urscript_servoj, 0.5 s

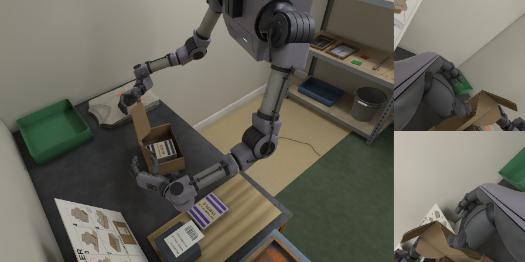R joints 11 23 64 122 -66 -18, 507 -212 196, -2 100 0, 100 2 7, 44, tips 15 17 124, 23 76 126, 5 76 125, -13 76 122, -34 76 109. L joints 12 14 67 111 -64 -15, 518 127 196, -8 -100 0, -99 8 -7, 43, tips 15 -18 124, 23 -76 126, 5 -76 125, -13 -76 121, -34 -77 110. Torso joints 612. Base. Camera 503 819 978, -20 -68 -70, -94 33 -6
servoj([0.1913, 0.4010, 1.1189, 2.1276, -1.1448, -0.3203]) # right
rq_move(139) # right
set_thumb([0.015, 0.017, 0.124]) # right
set_index([0.023, 0.076, 0.126]) # right
set_middle([0.005, 0.076, 0.125]) # right
set_ring([-0.013, 0.076, 0.122]) # right
set_little([-0.034, 0.076, 0.109]) # right
servoj([0.2146, 0.2380, 1.1759, 1.9442, -1.1135, -0.2683]) # left
rq_move(141) # left
set_thumb([0.015, -0.018, 0.124]) # left
set_index([0.023, -0.076, 0.126]) # left
set_middle([0.005, -0.076, 0.125]) # left
set_ring([-0.013, -0.076, 0.121]) # left
set_little([-0.034, -0.077, 0.110]) # left
set_torso([0.612])
set_base([0.000, 0.000, 0.0000])

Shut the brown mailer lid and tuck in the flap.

servoj([0.2074, 0.3917, 1.1100, 2.1063, -1.1441, -0.3194]) # right
rq_move(141) # right
set_thumb([0.016, 0.018, 0.125]) # right
set_little([-0.035, 0.076, 0.109]) # right
servoj([0.2315, 0.2289, 1.1613, 1.9247, -1.1146, -0.2651]) # left
set_middle([0.005, -0.075, 0.125]) # left
set_ring([-0.014, -0.076, 0.121]) # left
